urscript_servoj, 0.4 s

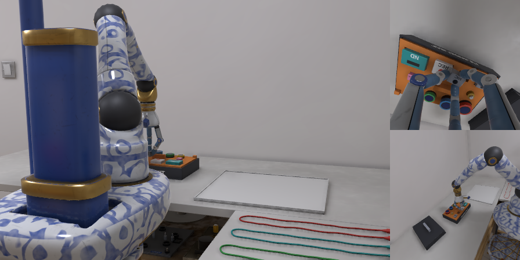R joints -38 37 -28 101 21 48 -81, 509 136 95, -1 -1 -100, 15 99 -2, 25, tips 0 -20 146, 17 10 146, -19 11 146. Torso joints 527. Base. Camera -862 -522 401, 93 32 -15, 33 -94 -1
servoj([-0.6646, 0.6375, -0.4853, 1.7634, 0.3649, 0.8454, -1.4099])
rq_move(210)
set_thumb([0.000, -0.020, 0.146])
set_index([0.017, 0.010, 0.146])
set_middle([-0.019, 0.011, 0.146])
set_torso([0.527])
set_base([0.000, 0.000, 0.0000])

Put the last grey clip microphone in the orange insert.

servoj([-0.6609, 0.7007, -0.4310, 1.6879, 0.3568, 0.8378, -1.4638])
rq_move(236)
set_thumb([0.000, -0.015, 0.144])
set_index([0.010, 0.006, 0.143])
set_middle([-0.012, 0.007, 0.144])
set_base([0.000, 0.000, 0.0001])
